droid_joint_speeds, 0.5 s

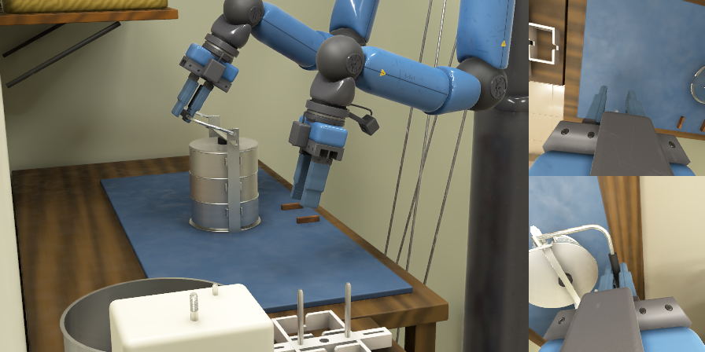R joints -29 15 101 -16 -87 -64, 582 -7 235, 54 -1 -84, 84 0 54, 13. L joints 16 -3 112 4 -94 -15, 454 304 145, 26 0 -97, 0 -100 0, 36. Torso joints 843. Base. Camera 905 1519 523, -29 -92 -26, -95 30 -1

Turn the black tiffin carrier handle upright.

[-0.22, -0.31, 0.54, -0.30, 0.06, 0.11, 0.89, 0.00, 0.00, 0.00, 0.00, 0.00, 0.00, 0.62, 0.000, 0.000, 0.000, 0.000]
